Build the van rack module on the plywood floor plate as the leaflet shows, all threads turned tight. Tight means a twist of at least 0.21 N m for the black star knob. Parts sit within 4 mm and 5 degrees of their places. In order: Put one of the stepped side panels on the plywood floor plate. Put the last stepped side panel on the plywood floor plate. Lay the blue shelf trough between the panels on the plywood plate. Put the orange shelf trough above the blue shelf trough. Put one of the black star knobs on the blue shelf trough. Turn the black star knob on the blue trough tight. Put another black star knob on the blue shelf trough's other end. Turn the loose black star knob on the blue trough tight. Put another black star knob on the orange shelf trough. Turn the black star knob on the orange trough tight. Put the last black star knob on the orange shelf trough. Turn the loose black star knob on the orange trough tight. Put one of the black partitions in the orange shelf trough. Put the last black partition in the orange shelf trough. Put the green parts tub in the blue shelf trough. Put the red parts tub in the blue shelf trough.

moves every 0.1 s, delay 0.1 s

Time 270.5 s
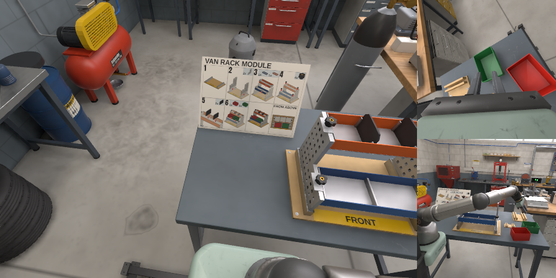C552 R732623307561579502461532414024e630580242

R510510492484490497500e505511507
R509509494486491498500e503509506
R507507494488492499500e503507506
R506506496490494499500e501506504
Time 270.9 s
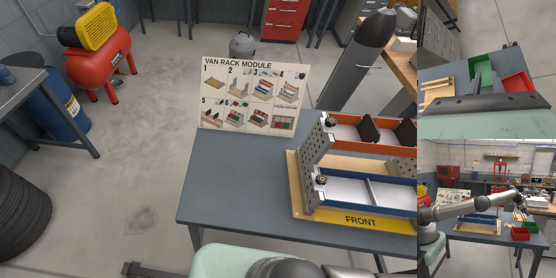C552 R736627303564577494476512403024e632585245

R504505497492495499500e503507504
R503504498494496499500
R502502498496498500500
hold
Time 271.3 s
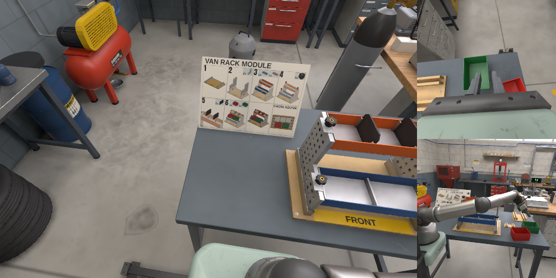C552 R738629302565575490484501401024e633588247

hold
hold
R500506500500500500510
R501513500
R503521499
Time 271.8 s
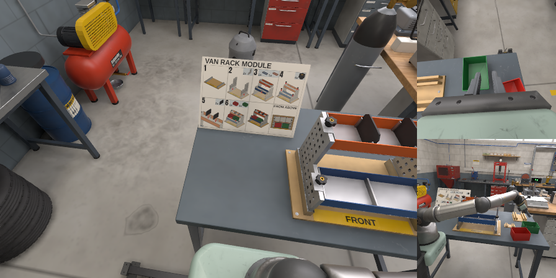C552 R738630302565575489484500401034e633588247

R506525499
R508524499e504516504
R509518499
R506510499
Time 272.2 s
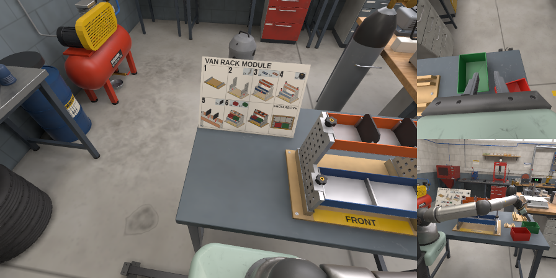C552 R740640302565575489484500401034e634593248

R502504500
hold
hold
hold
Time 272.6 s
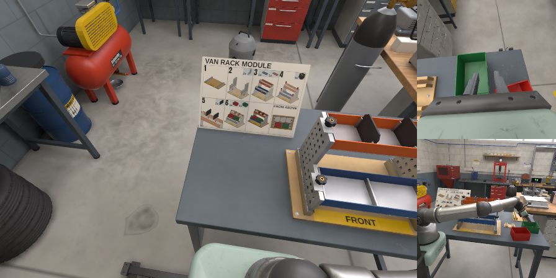C552 R742643301565575489484500401034e635595249

R504507499
R507516498
R509523498500499500500
R510524498
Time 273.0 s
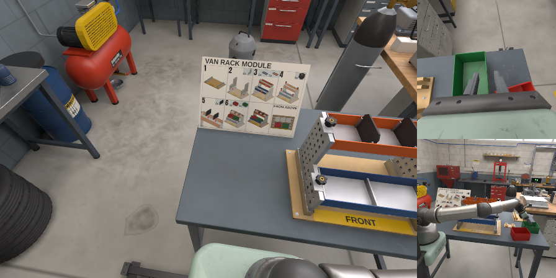C552 R744648301565575489484500401034e635597250

R511526498e501520508
R510523499e502519510
R509517498e500515509
R507510499
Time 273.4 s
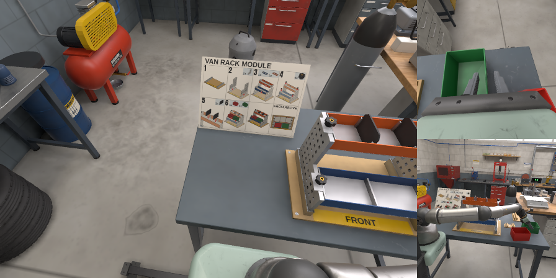C552 R748658300565575490484500401034e636605254

R504505500
hold
hold
R500500500500500500466
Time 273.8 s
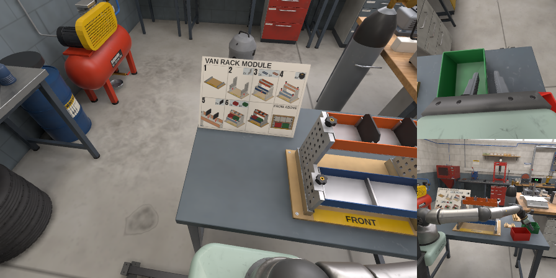C552 R750660300565575490484500401034e636607257

hold
hold
hold
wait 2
R500494500
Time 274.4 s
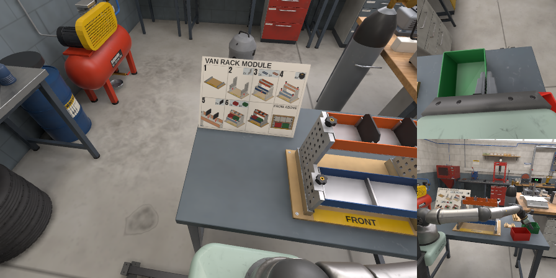C552 R750660300565575490484500401002e636607257

R500486500
R500474500
R499464500
R495457500
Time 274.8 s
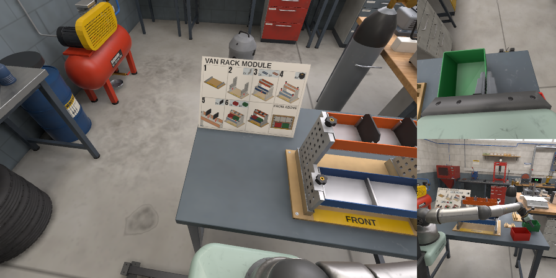C552 R750652300565575489484500401002e636604257

R489455500e496476486
R479457499
R471460499
R464463499
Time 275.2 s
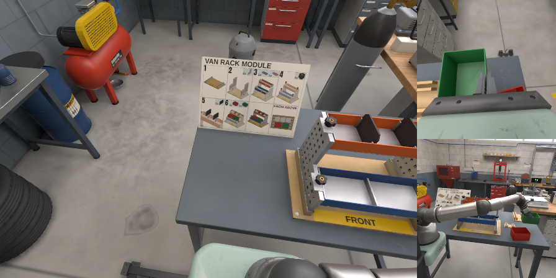C552 R743633300565575489485500401002e634593251

R460465499e489470469
R458466498e487472471
R459467498e485472475
R459466499e484471480
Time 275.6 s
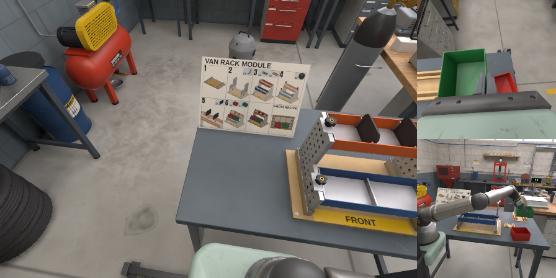C552 R725617299565575490485500401002e629579238

R459466499e483472482
R459466499e482473484
R459467499e481474485
R458468499e481475486
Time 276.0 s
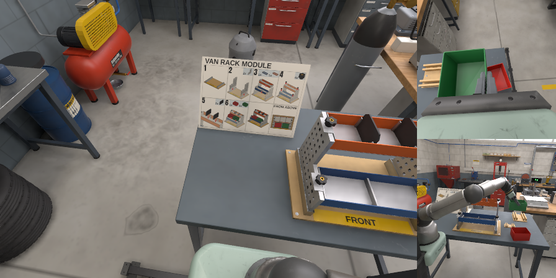C552 R707602299565575490485500401002e622567229

R457470499e480476487
R455475499e479478487
R452480499e479481486
R449486499e479483486
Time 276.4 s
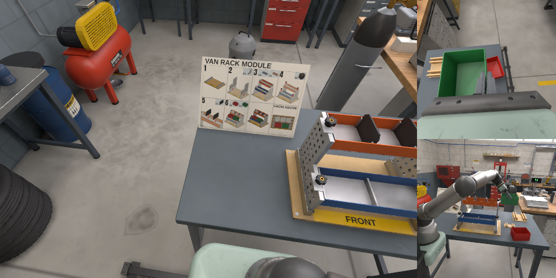C552 R688590298565575490485500401002e613556223

R448490499e479484486
R447492499e480485487
R448495498e481487488
R449502498e484490489
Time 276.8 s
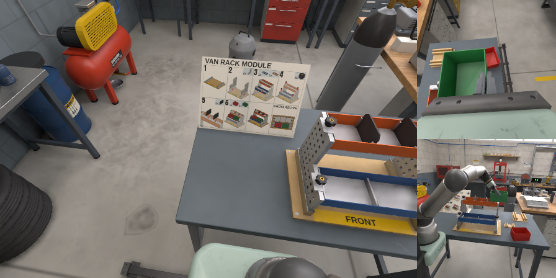C552 R665586298566575490485500401002e604549217

R453510499e488494491
R463523500
R474535500
R485545500
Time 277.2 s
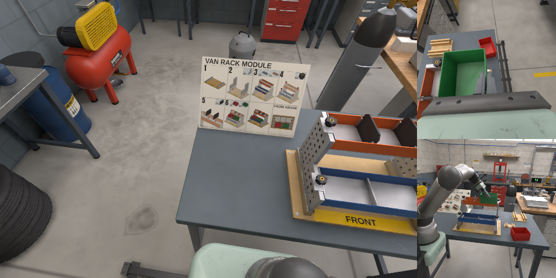C552 R647593297566575489485499401002e598546214

R493549500e512510502
R498549500e515512504
R500546500e515511506
R500535500e512509506
